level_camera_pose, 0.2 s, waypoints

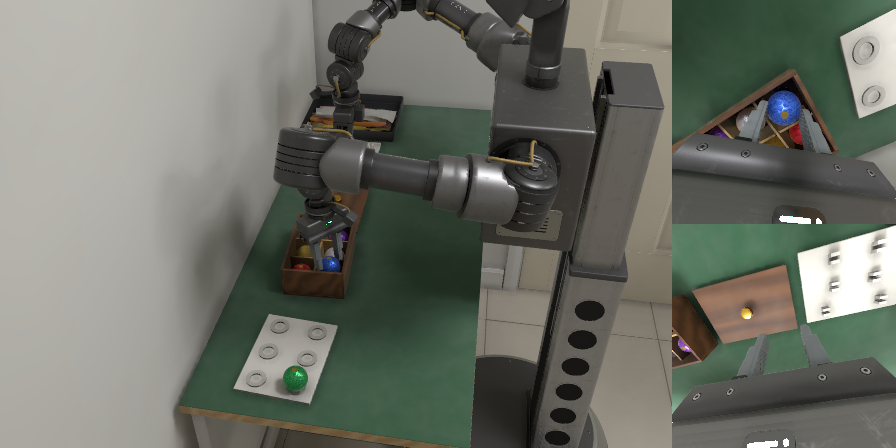R -5 966 1602, 0 100 0, 20 0 98, 45. L -54 1036 1221, 8 99 -11, -80 0 -60, 44. Base. Camera 1120, -2 61 79, 100 4 0
R499742651500600500520500598045 L487759555508599489420500440044 B500500500

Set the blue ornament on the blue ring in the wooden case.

L486761555508599489420500440042
